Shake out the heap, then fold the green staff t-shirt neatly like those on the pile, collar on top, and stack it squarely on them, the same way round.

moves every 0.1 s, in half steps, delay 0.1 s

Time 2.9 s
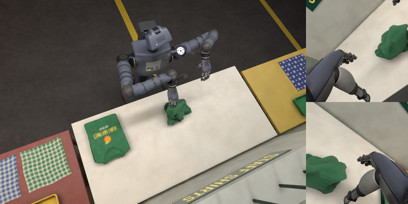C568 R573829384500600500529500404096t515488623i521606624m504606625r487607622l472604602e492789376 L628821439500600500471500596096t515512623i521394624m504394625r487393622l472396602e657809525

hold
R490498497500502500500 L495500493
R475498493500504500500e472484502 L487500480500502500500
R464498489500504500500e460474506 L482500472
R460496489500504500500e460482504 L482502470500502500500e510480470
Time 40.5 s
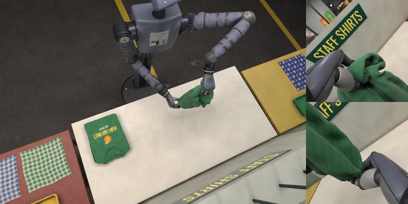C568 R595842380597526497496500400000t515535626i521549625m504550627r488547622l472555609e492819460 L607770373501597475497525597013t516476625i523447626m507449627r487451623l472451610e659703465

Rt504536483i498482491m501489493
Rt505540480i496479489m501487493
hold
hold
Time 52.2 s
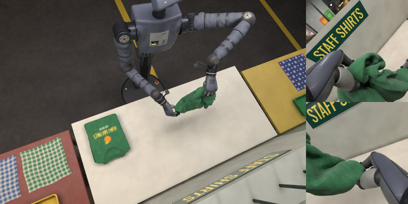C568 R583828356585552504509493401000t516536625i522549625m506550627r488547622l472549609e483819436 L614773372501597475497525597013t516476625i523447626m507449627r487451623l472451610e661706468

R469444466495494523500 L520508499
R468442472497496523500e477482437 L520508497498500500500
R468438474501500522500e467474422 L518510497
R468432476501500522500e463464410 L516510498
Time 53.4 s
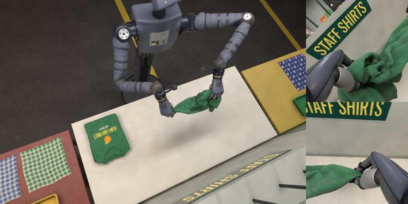C568 R564780344551586505512499401000t516536625i522549625m506550627r488547622l472549609e476791389 L626780370501597474497526597013t516476625i523447626m507449627r487451623l472451610e664712472

R496482499
hold
L498496500
hold
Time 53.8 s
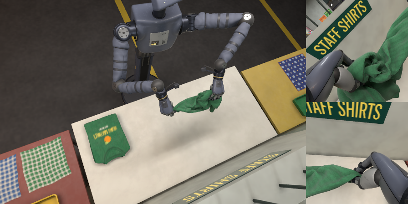C568 R563780344550586506512499401000t516536625i522549625m506550627r488547622l472549609e476789386 L626780371501597474497526596013t516476625i523447626m507449627r487451623l472451610e664712472

hold
L500498500500502500500
hold
R498500500
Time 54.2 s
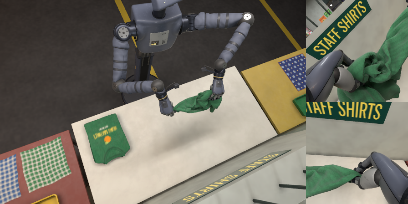C568 R564780344550586506512499401000t516536625i522549625m506550627r488547622l472549609e476789387 L626780370500597474498526597013t516476625i523447626m507449627r487451623l472451610e664712472

hold
hold
hold
hold
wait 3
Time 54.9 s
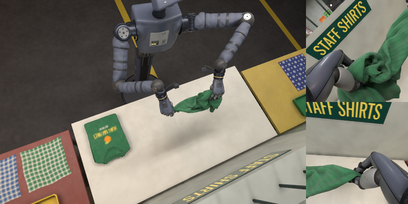C568 R563780344550586506512499401000t516536625i522549625m506550627r488547622l472549609e476789387 L626780370500597474498526597013t516476625i523447626m507449627r487451623l472451610e664712472

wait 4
L500500500r501506497
Lt501472493i498509497m498503497r499493501l497491502
Lt499505502i500476503m498472502r497466504l494470502
Lt499532499i501457501m498454500r497450501l497453496
Lt500536498i500452497m499451497r501456498l502462494
Lt501538493i497462493r503476497l504476493
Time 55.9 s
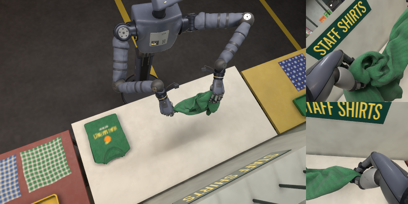C568 R563780344550586506512499401000t516536625i522549625m506550627r488547622l472549609e476789387 L626780370500597474498526597075t515500626i523411629m504408629r484406625l468409609e664712472

Lt500515496i498482495r503487496l503487494
Lt500503499i499494498l502492496
Ll501495497
Li500499500
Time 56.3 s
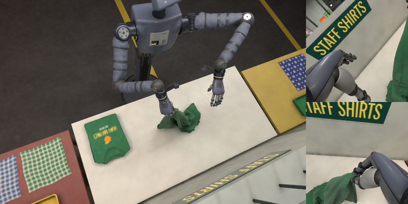C568 R563780344550586506512499401000t516536625i522550625m506549626r488547622l472549609e476789387 L626780370500597474498526597096t515513623i521395624m504394626r487394622l472396603e664712472

hold
hold
hold
hold
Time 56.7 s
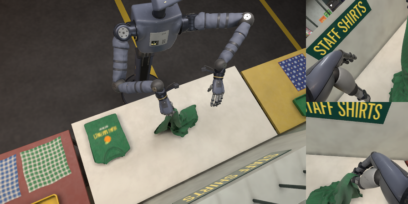C568 R563780344550586506512499401000t516536625i522550625m506549626r488547622l472549609e476789387 L626780370500597474498526597096t515513623i521394624m504394626r487393621l472397603e664712472

hold
hold
hold
hold
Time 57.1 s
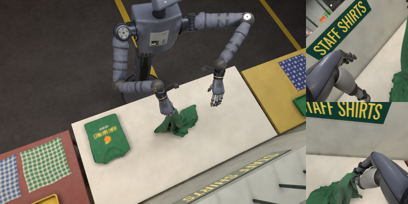C568 R563780344550586506512499401000t516536625i522550625m506549626r488547622l472549609e476789387 L626780370500597474498526597096t515513623i521394624m504394626r487393621l472397603e664712472

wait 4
L500498502
L509484505
R500496500 L519468507
R500470502498500500500 L526462511
R500442502494498499500e496456468 L528462512
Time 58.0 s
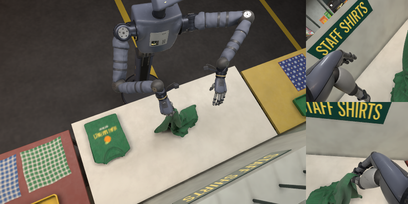C568 R564775344550586505513498401000t516536625i522550625m506549626r488547622l472549609e476788386 L631773372500597474498526596096t515513623i521394624m504393626r487393621l472397603e664710477

R502428502490496499500e495448464 L528464512
R502428502490498499500 L526466513
R505428503492498499500 L526470513
R505428503492496497500e500444472 L528474514
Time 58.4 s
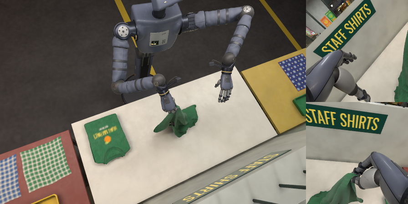C568 R564760344551586500515491402000t516536625i522550625m506549626r488547622l472549609e477777379 L637766375500597474498526596096t515513623i521394624m504393626r487393621l472397603e664709484

R504430501492496497500e496442472 L530478514
R504430501492498499500e509452479 L528480514
R505432503492498499500e518460483 L528486514
R506432503492496497500e508452483 L531492516500500502500
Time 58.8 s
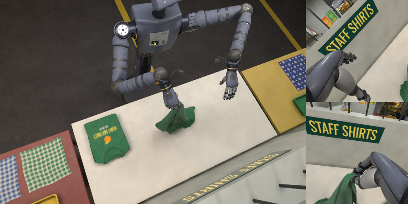C568 R565746344551586495516485403000t516536625i522550625m506549626r488547622l472549609e478766374 L643762377500596474498526596096t515513623i521394624m504393626r487393621l472397603e664712490

R508434503492496497500e497440482 L531498516499500506500
R509434505490498499500 L532498516500502512500
R507436505490498499500 L533500518500502514500
R509436505492496497500 L533500520498502514500
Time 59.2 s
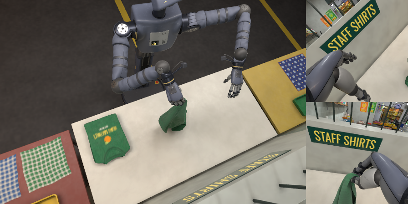C568 R567730345552585490519477404000t516536625i522550625m506549626r488547622l472549609e479754370 L650762381491596473496526596096t515513623i521394624m504393626r487393621l472397603e666721496

R511436505492496497500 L533500520498502514500
R511436507490498497500e520464495 L533502522500502514500
R511438507490498497500e522462497 L533502522500502514500
R516438510490498497500e524462499 L533502522498502516500
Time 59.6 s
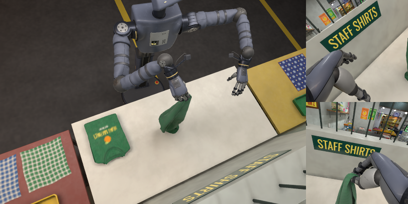C568 R570718346554583486520471407000t516536625i522550625m506549626r488547622l472549609e484745369 L657763385481594473495527596096t515513623i521394624m504393626r487393621l472397603e667732501

R520440511489498495500e518454499 L533502522498502516500
R522442515489498495500 L534504524500502514500
R524442515490498497500e512442502 L534506526500502514500
R527440516490496497500e505438503 L534506526500502514500
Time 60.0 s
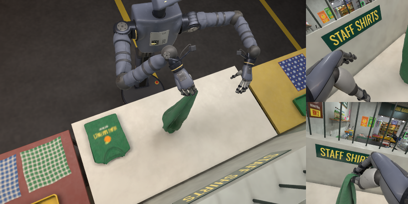C568 R576704348556580479521462410000t516536625i522550625m506549626r488547622l472549609e487734369 L665764391468591473493527596096t515513623i521394624m504393626r487393621l472397603e666741504

R529440520489496495500e503428508 L534506526500502514500
R531442522491498495500e497428510 L534508526498502514500
R531444522492498497500e500422516 L534510528498502516500
R536442523490496497500e511430519 L534510530500502516500
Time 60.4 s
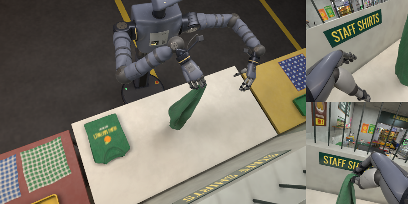C568 R583691353558578475523455413000t516536625i522550625m506549626r488547622l472549609e488718372 L672765397457586472492527596096t515513623i521394624m504393626r487393621l472397603e665748505

R538444525489496495500e515438520 L534514530500502514500
R538446525489498495500e519442524 L534516530500502514500
R540446525490498497500 L534518530500502514500
R542446526490498497500 L534518530498502514500
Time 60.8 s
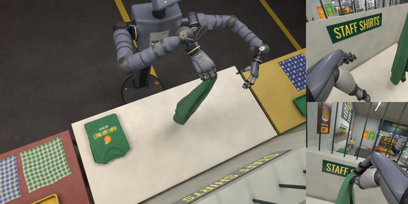C568 R593679358560574470523448418000t516536625i522550625m506549626r488547622l472549609e493705377 L680769403448581473490526596096t515513623i521394624m504393626r487393621l472397603e664752506

R542448528489498495500 L523510519e500500500
R542450526489498495500
R525468517494498497500 L498500500502500500500
R505488505
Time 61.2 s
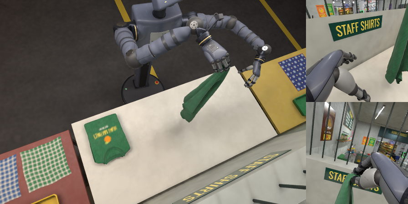C568 R600670362562571467523443421000t516536625i522550625m506549626r488547622l472549609e500698382 L682770405446579473490526596096t515513623i521394624m504393626r487393621l472397603e664752506

L496498499500500500500
L498498498
hold
hold
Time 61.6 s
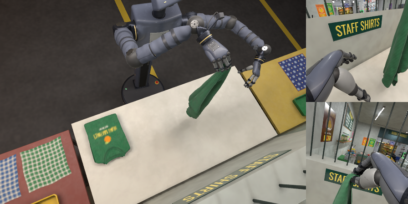C568 R600670362562571467523443421000t516536625i522550625m506549626r488547622l472549609e500698382 L682770405445579473490526596096t515513623i521394624m504393626r487393621l472397603e664752506

R501498504
R501498504 L502500502
hold
hold
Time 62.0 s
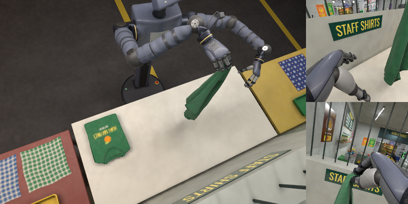C568 R600670362562571467523443421000t516536625i522550625m506549626r488547622l472549609e501698382 L682770405445579473490526596096t515513623i521394624m504393626r487393621l472397603e664752506

hold
hold
hold
hold
